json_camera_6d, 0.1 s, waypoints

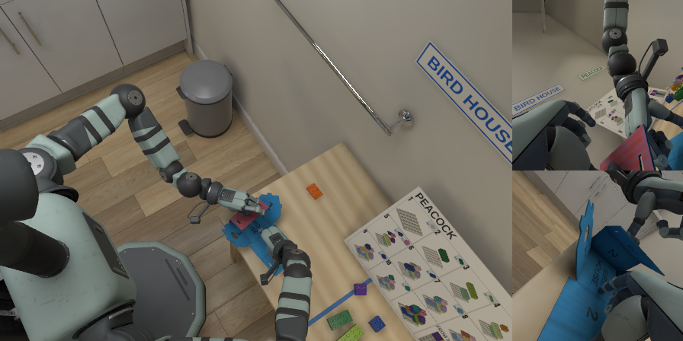R 33 219 1131, -8 38 92, -43 -85 31, 57, tips 13 -9 103, 13 84 105, 5 37 63, -9 34 56. L 0 124 1067, 72 47 51, -62 11 77, 35, tips 13 -7 94, 13 -73 95, 5 -37 63, -8 -34 56. Base. Camera 1135, 6 -38 -92
{"right": {"position": [0.033, 0.219, 1.131], "rotation": [-0.900, 0.372, -0.226, -0.429, -0.848, 0.312], "gripper": 0.057, "thumb": [0.013, -0.009, 0.103], "index": [0.013, 0.084, 0.105], "middle": [0.005, 0.037, 0.063], "ring": [-0.009, 0.034, 0.056]}, "left": {"position": [0.000, 0.124, 1.067], "rotation": [-0.310, 0.876, -0.369, -0.623, 0.106, 0.775], "gripper": 0.035, "thumb": [0.013, -0.007, 0.094], "index": [0.013, -0.073, 0.095], "middle": [0.005, -0.037, 0.063], "ring": [-0.008, -0.034, 0.056]}, "base": [0.000, 0.000, 0.000]}

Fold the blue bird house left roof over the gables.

{"right": {"position": [0.032, 0.226, 1.138], "rotation": [-0.902, 0.364, -0.232, -0.425, -0.846, 0.322], "gripper": 0.042, "thumb": [0.014, -0.005, 0.104], "index": [0.012, 0.075, 0.107], "middle": [0.005, 0.037, 0.063], "ring": [-0.009, 0.034, 0.056]}, "left": {"position": [-0.036, 0.083, 1.081], "rotation": [-0.310, 0.876, -0.370, -0.630, 0.103, 0.770], "gripper": 0.036, "thumb": [0.013, -0.006, 0.094], "index": [0.013, -0.073, 0.095], "middle": [0.005, -0.037, 0.063], "ring": [-0.008, -0.034, 0.055]}, "base": [0.000, 0.000, 0.000]}
